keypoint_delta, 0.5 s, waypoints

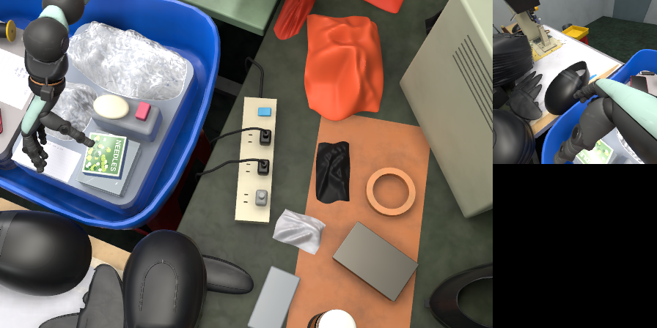R -351 1175 355, 46 71 -54, -89 37 -28, 96, tips 15 -12 123, 26 105 124, 5 106 125, -16 106 122, -40 102 103. Base. Camera 1380, 1 96 27, 100 -1 0

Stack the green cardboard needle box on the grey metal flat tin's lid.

R599611571393562441368456497t500500500i500500500 B500500500
